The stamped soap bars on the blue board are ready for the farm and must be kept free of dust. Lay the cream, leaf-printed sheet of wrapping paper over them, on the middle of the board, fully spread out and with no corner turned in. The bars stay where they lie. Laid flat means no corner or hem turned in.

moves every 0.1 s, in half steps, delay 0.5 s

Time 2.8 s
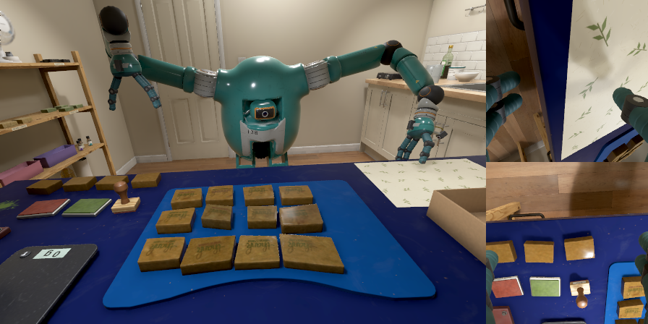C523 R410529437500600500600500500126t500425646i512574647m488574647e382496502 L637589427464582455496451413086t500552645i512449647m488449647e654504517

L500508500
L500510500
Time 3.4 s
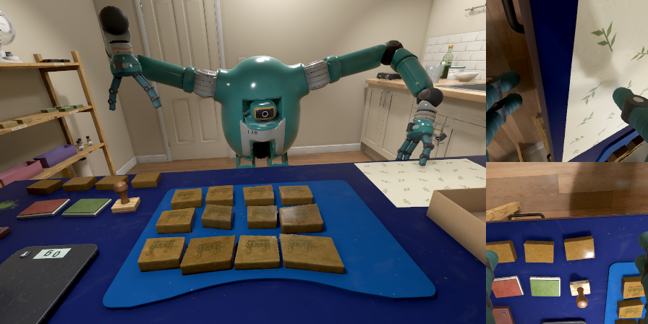C523 R410529437500600500600500500126t500425646i512574647m488574647e382496501 L637590426464582455496450413086t500552645i512449647m488449647e654504516

Lt500498501
Lt500499500
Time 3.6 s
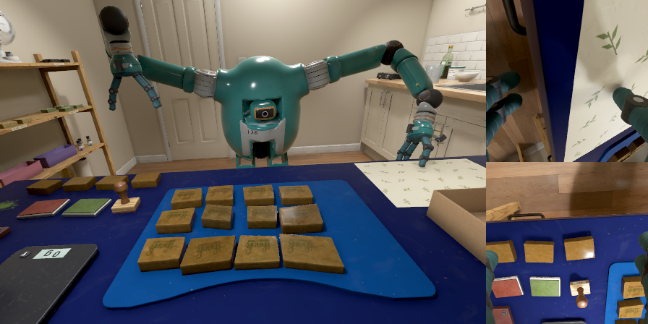C523 R410529437500600500600500500126t500425646i512574647m488574647e382496501 L637591426464582455496450413087t500553645i512449647m488449647e654504516

hold
L500500500
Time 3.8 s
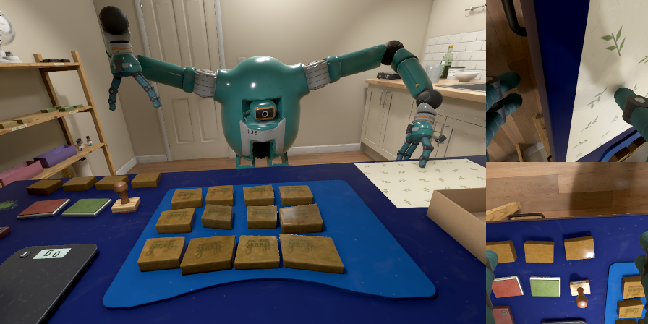C523 R410529438500600500600500500126t500425646i512574647m488574647e382496501 L637591426464581454496450414089t500555645i512449647m488449647e654504516

L500500500500500500500t500499500
L498502501
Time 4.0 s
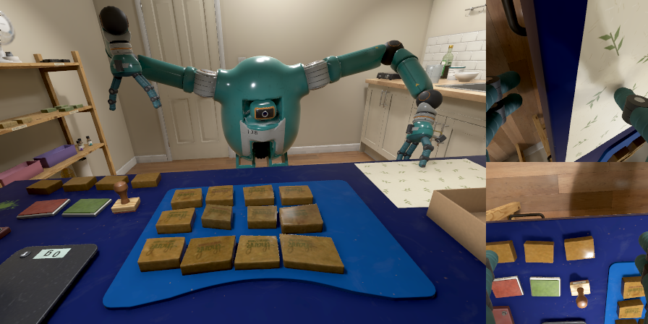C523 R411529437500600500600500500126t500425646i512574647m488574647e382496501 L637591426464582455496450413087t500553645i512449647m488449647e654504516

L500502503t500498500
L500504510
L501502520
